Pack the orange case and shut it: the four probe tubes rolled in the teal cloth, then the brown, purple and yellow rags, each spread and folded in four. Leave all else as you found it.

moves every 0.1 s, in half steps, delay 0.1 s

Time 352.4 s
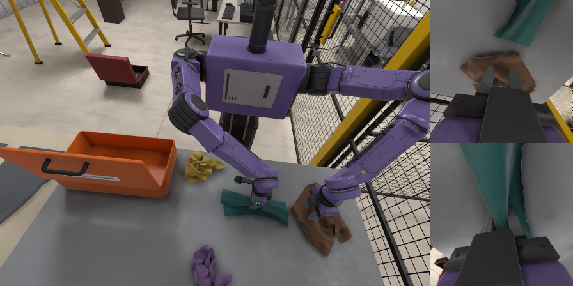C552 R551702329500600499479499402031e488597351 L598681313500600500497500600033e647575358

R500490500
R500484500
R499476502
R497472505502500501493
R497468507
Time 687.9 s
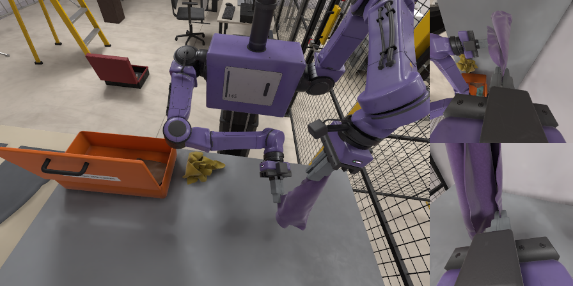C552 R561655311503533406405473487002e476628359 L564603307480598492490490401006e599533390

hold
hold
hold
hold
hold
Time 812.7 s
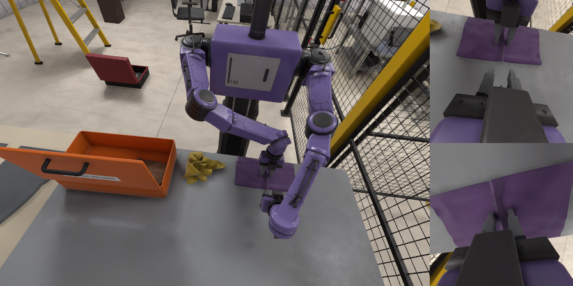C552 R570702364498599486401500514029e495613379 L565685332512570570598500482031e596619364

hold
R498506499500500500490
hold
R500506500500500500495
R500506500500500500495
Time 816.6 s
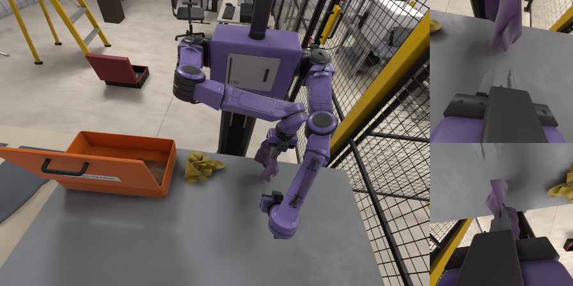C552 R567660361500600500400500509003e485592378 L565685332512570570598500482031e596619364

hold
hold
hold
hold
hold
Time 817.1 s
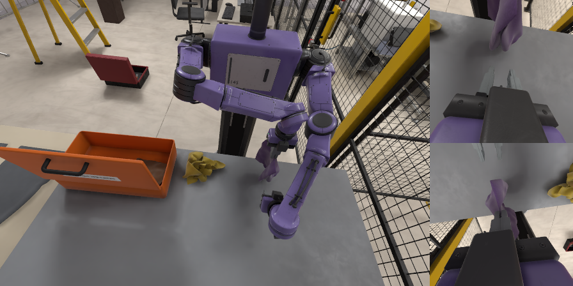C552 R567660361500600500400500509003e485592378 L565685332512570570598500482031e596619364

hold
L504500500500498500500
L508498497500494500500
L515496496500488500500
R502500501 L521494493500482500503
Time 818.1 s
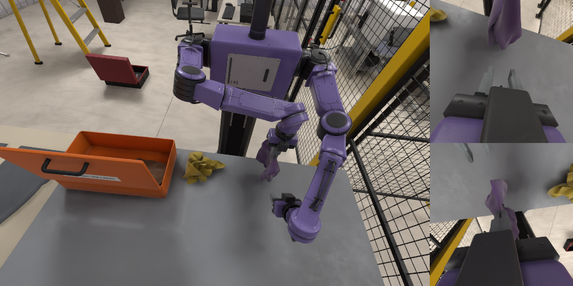C552 R567660361500600500400500509003e486592378 L572683330497570571600500504034e607617363

L543490485500464500503
L542490487498464499500
L542490491498464499504
L540490500500464500500
L540490508500464500504e585492526
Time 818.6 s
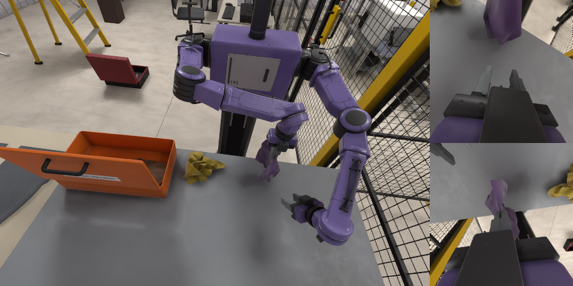C552 R567660361500600500400500509003e486592378 L582681326478571567595500532041e622615364

L538490518500464500500
L537492525500464500504
L535492528499464502500
L535492528499464502505
L535490528502464501500
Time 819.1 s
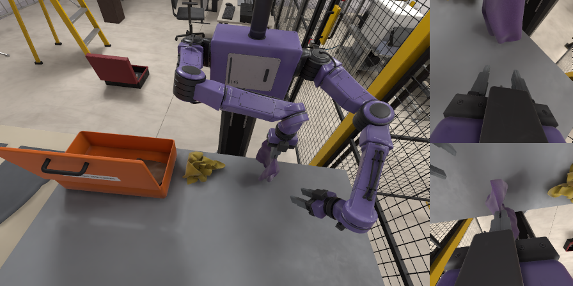C552 R567660361500600500400500509003e486592378 L592679331458571556580500559055e646611374

L535492528502464501504
L535492528502466501500
L535492528500466500504
L536492526500464500500
L536492526500464500505
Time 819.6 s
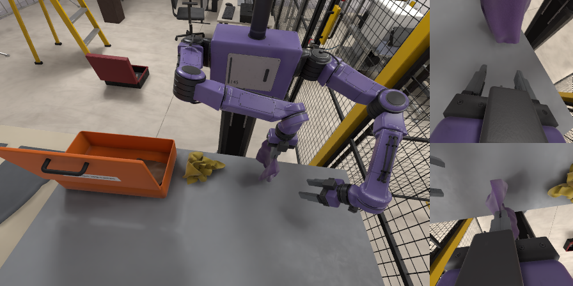C552 R567660361500600500400500509003e486592378 L600677337444571543561500579062e661608388

L538492527502464501500
L536492526502466501500
L532494525500470500500
L526496519500476500503
L518496513500482500500
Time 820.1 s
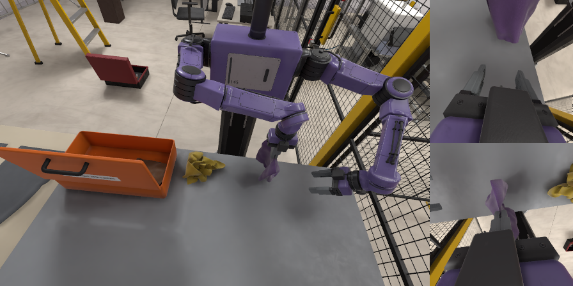C552 R567660361500600500400500509003e486592378 L607676342435571528540500592067e670607400

L512498508500488500500
hold
hold
hold
R494498499
R487496498
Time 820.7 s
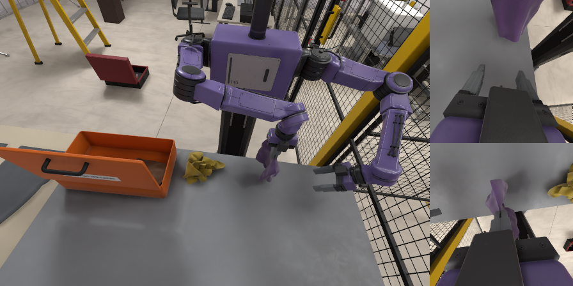C552 R567660361500600500400500509003e485592378 L610676344433571522531500595070e672606406

R477490498499500497500e471502499
R463486498
R449480495500500496500
R436476494500500496500
R432474494500498496500e426494511
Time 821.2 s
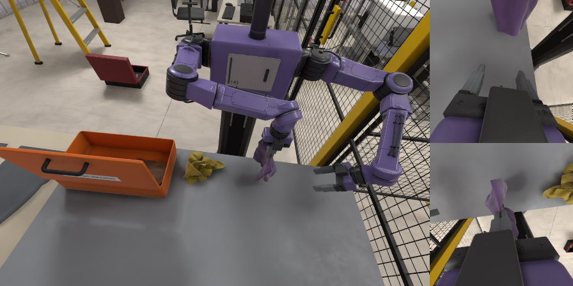C552 R561658361502600500400502509003e478591379 L610676344433571522531500595070e672606406

R430474493500498496500e424496514
R430476493500498496500e425500517
R428478492500500496500e425498521
R427482494500500496500e428498525 L500500500
R426484493500500496500e426502529
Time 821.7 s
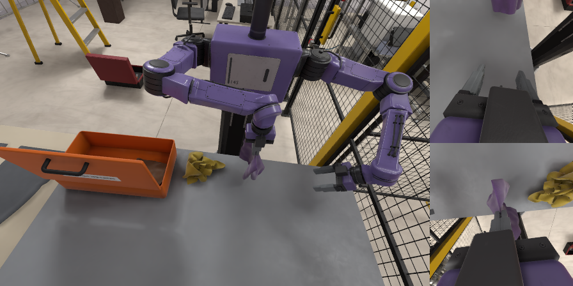C552 R544652359507600499401507508003e458590383 L610676344433571522531500595070e672606406

R427486491501500494500e430508530
R427490491501500494500e430510535
R427492491501500494500e433514537
R427492491500500496500
R425492490500500496500
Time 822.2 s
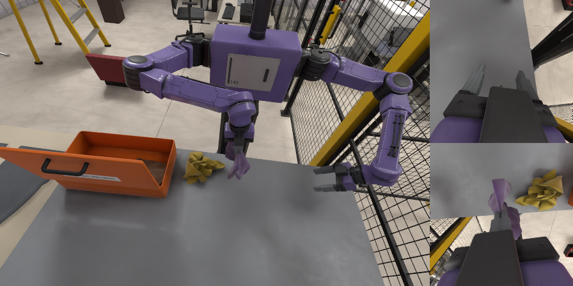C552 R527649357512599499401512508003e442592392 L610676344433571522531500595070e672606406

R426494493501500494500
R426494493501500494500e441516549
R426496493499500493500
R426498493499500493500
R427500495500500491500
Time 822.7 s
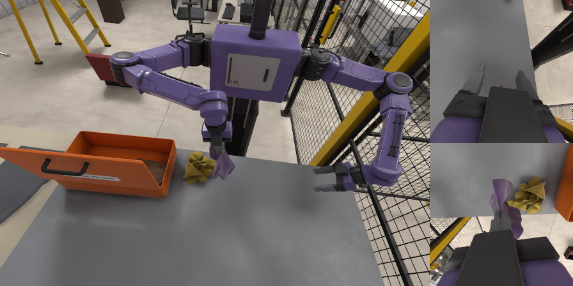C552 R510648355517598498402517508003e428595403 L610676344433571522531500595070e672606406

R428502498500500491500
R427504500500500491500e459520556
R427504500500500491500e460522559
R427506500500500491500e466520557
R427506500499500488500
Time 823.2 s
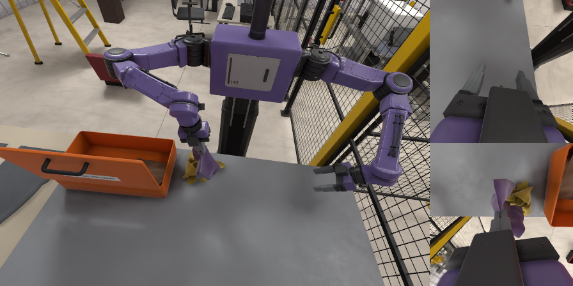C552 R495648355524597498403524508003e421599413 L610676344433571522531500595070e672606406

R428512503499500488500
R429516503500500487500
R432522503499500484500
R434526503500500482500
R436532504498500481500
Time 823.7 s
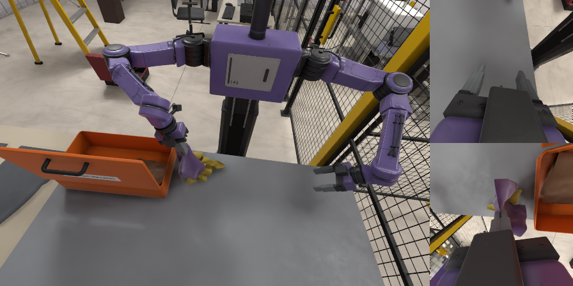C552 R479651355534594497406534508003e414602427 L610675344433571522531500595070e672606406

R437534505498500481500
R439538506498500481500
R439538506500500482500
R439538506499500484500
R440540504498500486500
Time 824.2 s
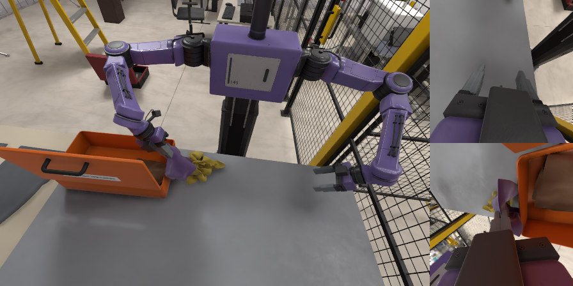C552 R463660357548587496413548507003e411605439 L610675344433571522531500595070e672606406

R440542504499502488500
R440544504500500491500
R442546505499500493500
R445550504
R446554505
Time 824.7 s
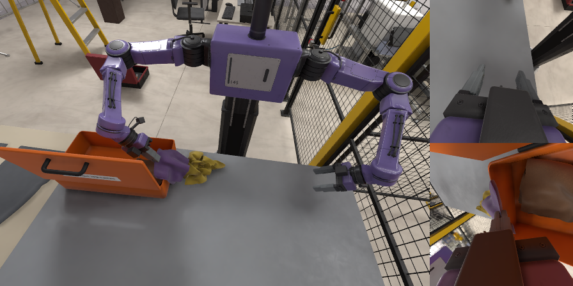C552 R450670358555583496417556507003e411606442 L610676344433571522531500595070e672606406

R447554503
R448556506
R446554505
R444552506501500503500e503516493
R443550503500500504500
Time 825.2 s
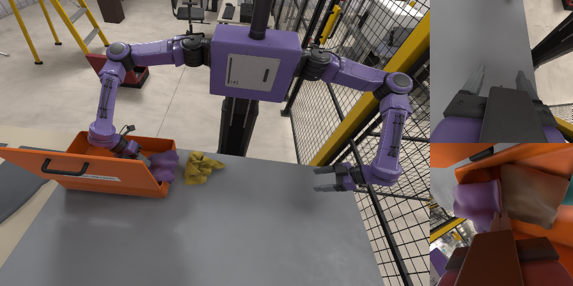C552 R437682359556583496417556507003e411609440 L610676344433571522531500595070e672606406

R445550504
R449542504500502504500
R456532503
R470522503
R481514502499500502500
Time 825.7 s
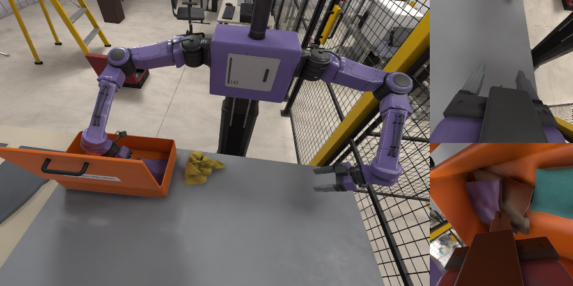C552 R427691359554584496416554507003e412611437 L610676344433571522531500595070e672606406

R490506502
hold
hold
hold
hold
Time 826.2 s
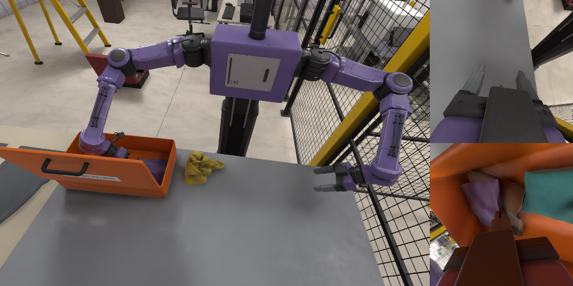C552 R424693360553585495416553507003e412612437 L610676344433571522531500595070e672606406

hold
hold
hold
R498500499
R496502500
R494504499
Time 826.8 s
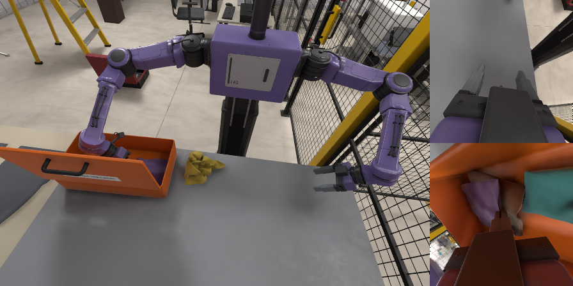C552 R424693360553585495416553507003e412612437 L610676344433571522531500595070e672606406

R491504500
R488504501
R487506500
R488504501502500501500
R493504501502500501510
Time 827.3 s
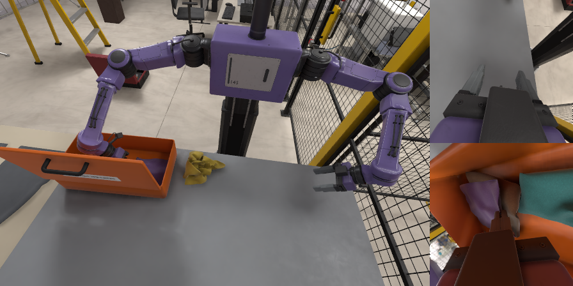C552 R422694360553585495416553507003e412612436 L610676344433571522531500595070e672606406

R496500500500500500507
hold
R500500500
R500500500500500500497
hold
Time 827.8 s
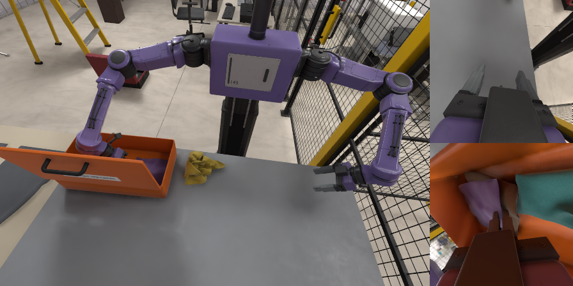C552 R421694360553585496416553507010e413612435 L610676344433571522531500595070e672606406

R500500500500500500506
hold
hold
R502500501500500500497
hold
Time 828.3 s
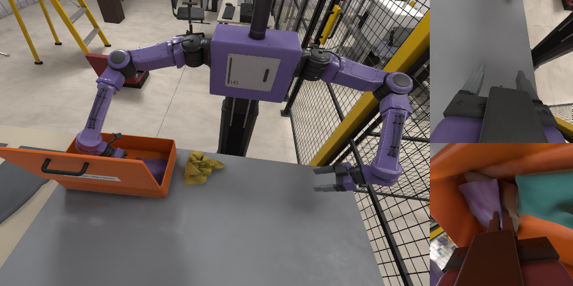C552 R421695360553585496416553507010e413612435 L610676344433571522531500595070e672606406

R500500500500500500505
hold
hold
R500500500500500500510
hold
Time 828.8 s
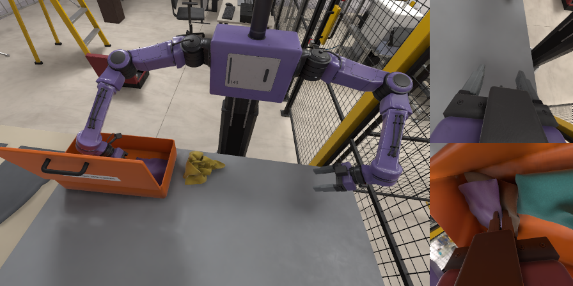C552 R421695360553585496416553507008e413612435 L610676344433571522531500595070e672606406

R500498500
R497496501
R492490503
R483480503
R476468504500500504506
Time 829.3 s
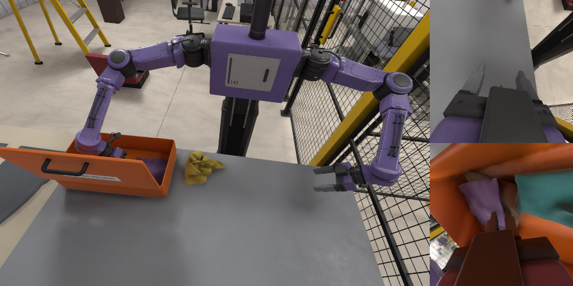C552 R420693360553585496416553507018e412612436 L610676344433571522531500595070e672606406

R477452507502500510500
R484438510501500516506
R497428512503500521500
R509426513501500525507
R521430512503500526500
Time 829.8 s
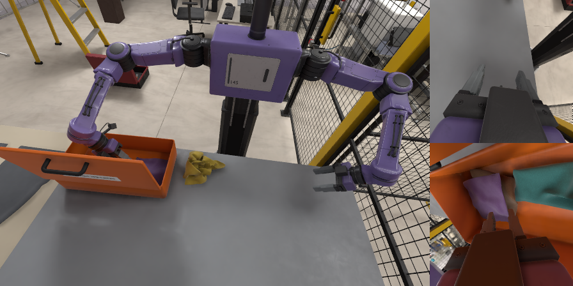C552 R417681362544590496410544507037e411608441 L610676344433571522531500595070e672606406

R527434513503498526507
R534438512503498526500
R539438510503500526507
R541440511503500526500
R541442511502500523504
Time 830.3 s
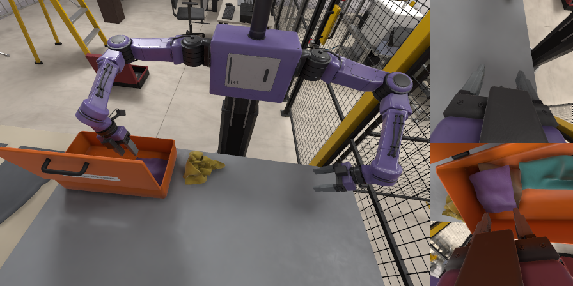C552 R424666364524597498403524508051e410604449 L610676344433571522531500595070e672606406

R537448511503500521500
R530456508503500517500
R522470504503500512500
R514482503
R506492501501498503500
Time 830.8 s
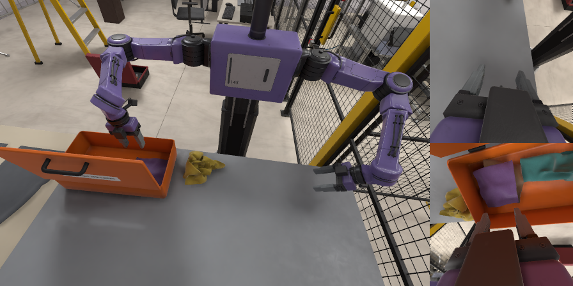C552 R431656366509600499401509508055e410603449 L610676344433571522531500595070e672606406

R502496501
hold
hold
R506500501500498500500 L495500502
R513498500499496502500 L488500503500500500496
R528496502496490503500 L474500507499498497500
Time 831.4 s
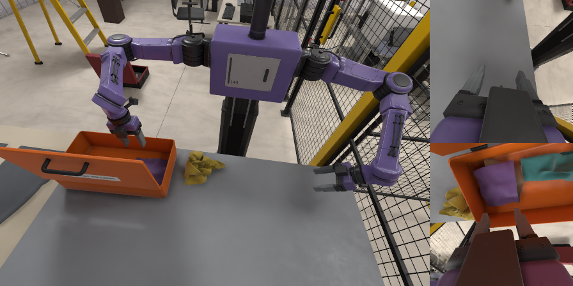C552 R432655366509600500401509507055e410602449 L609676344433571522531500595070e672606406

R541492502496484503496 L461498512499498497492
R560490505496478505500 L445498518498496495500
R573486505495472506497 L432498520499496493495
R582486504493468505500 L426500524497494492500
R583486503493468505500 L424500523497494492495
